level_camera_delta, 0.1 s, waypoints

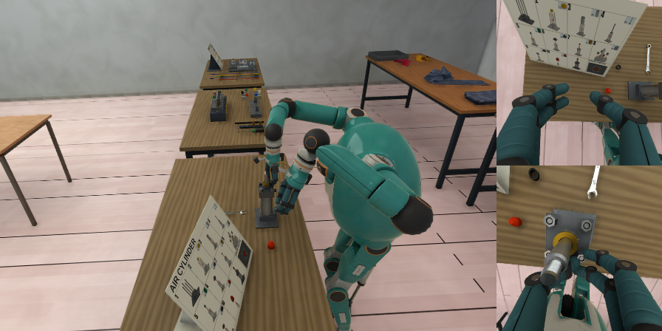R 78 755 1138, -1 100 1, -21 -1 98, 0, tips 0 -7 144, 12 13 146, -12 -3 141. L 76 603 778, -42 91 -2, -1 2 100, 30, tips 0 24 146, 12 -23 147, -12 -23 147. Base. Camera 940, -2 51 86, 100 3 0

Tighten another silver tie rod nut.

R500500500500533500500t500528481i500472486m500488492 L500500501500500500499t500501500i500499500m500499500 B500500500
